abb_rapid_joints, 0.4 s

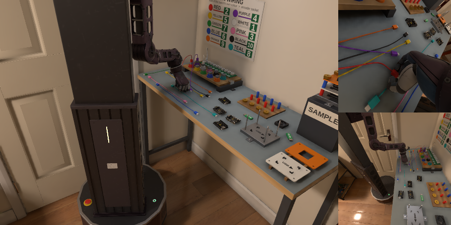R joints -14 -4 32 89 -19 -77 105, 209 -343 802, 21 16 -97, -63 -73 -26, 11, tips 14 23 90, 14 56 91, 5 36 62, -8 34 56, -18 32 50. Torso joints 887. Base. Camera -1053 -221 1446, 85 -4 -53, -4 -100 1
MoveAbsJ [-13.7,-3.9,31.8,89.0,-18.9,-77.0,105.0], vmax, fine, tool0;
g_MoveTo 10.8;
Set_thumb [14.1,22.7,90.5];
Set_index [14.5,55.9,90.8];
Set_middle [5.5,36.4,62.3];
Set_ring [-8.4,34.1,55.7];
Set_little [-17.5,32.4,49.9];
Set_torso [886.6];
Set_base [0.0,0.0,0.0];

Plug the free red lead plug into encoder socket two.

MoveAbsJ [-13.8,-3.9,31.8,88.8,-18.8,-76.8,105.0], vmax, fine, tool0;
g_MoveTo 4.1;
Set_thumb [14.1,27.7,90.5];
Set_index [14.5,51.9,91.8];
Set_middle [5.5,36.4,62.5];
Set_ring [-8.5,34.1,55.8];
Set_little [-18.0,32.5,49.2];
